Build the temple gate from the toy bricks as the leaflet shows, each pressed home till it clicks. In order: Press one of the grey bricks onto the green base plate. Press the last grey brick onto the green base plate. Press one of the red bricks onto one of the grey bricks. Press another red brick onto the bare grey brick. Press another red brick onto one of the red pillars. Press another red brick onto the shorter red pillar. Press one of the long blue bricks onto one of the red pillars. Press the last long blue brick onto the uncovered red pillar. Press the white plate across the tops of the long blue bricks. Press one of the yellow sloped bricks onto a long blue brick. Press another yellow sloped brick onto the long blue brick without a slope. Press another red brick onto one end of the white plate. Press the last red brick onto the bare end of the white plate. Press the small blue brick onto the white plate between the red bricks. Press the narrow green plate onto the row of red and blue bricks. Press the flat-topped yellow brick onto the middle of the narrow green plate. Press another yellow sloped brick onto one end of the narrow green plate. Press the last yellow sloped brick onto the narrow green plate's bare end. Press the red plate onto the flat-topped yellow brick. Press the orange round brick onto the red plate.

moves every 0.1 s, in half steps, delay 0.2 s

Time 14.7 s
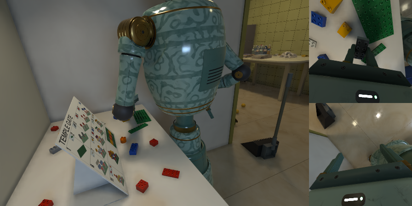C522 R589634508545589496484503401110e611553465 L452608477500600500591500459031e456571407

L526498516500538500500
L528498515500538500500e502502517
L527500518500538500500e502502517
L527500518500538500500e498500519
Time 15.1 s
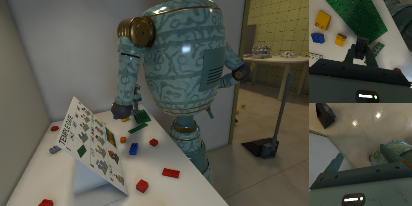C522 R588634508545589496484503401110e611553465 L458608481500600500576500435031e455571411

L527502518500538500500e496500520
L528508517501538497500e497500517
L528514517501538497500
L523524515500538500500
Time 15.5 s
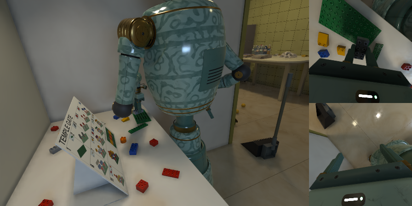C522 R588634508545589496484503401110e611553465 L463609485500600500555500417031e455571415

L517534512501538502500
L510540506500528500500
L504538503502514499500
L500524500502506499500
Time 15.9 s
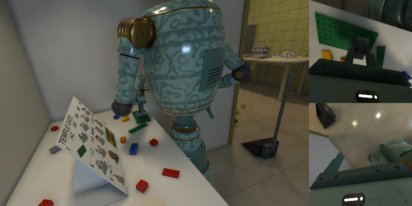C522 R589634508545589496484503401110e611553465 L467615487500600500533500406031e453570417

hold
hold
hold
L499502498
L501506497502500499500
